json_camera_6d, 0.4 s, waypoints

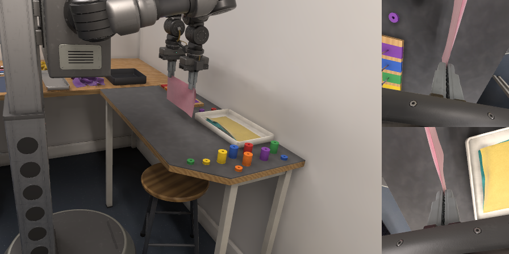R 5 -166 1339, -9 91 40, 85 -14 50, 2. L -89 -237 1480, -9 91 41, -85 14 -50, 2. Base. Camera 563, 10 -91 -40
{"right": {"position": [0.005, -0.166, 1.339], "rotation": [-0.514, -0.389, 0.765, 0.853, -0.141, 0.502], "gripper": 0.002}, "left": {"position": [-0.089, -0.237, 1.480], "rotation": [0.513, 0.393, -0.763, -0.854, 0.139, -0.502], "gripper": 0.002}, "base": [0.000, 0.000, 0.000]}

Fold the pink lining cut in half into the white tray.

{"right": {"position": [0.060, -0.155, 1.323], "rotation": [-0.515, -0.385, 0.766, 0.857, -0.197, 0.477], "gripper": 0.000}, "left": {"position": [-0.034, -0.225, 1.463], "rotation": [0.512, 0.388, -0.766, -0.858, 0.195, -0.475], "gripper": 0.000}, "base": [0.000, 0.000, 0.000]}
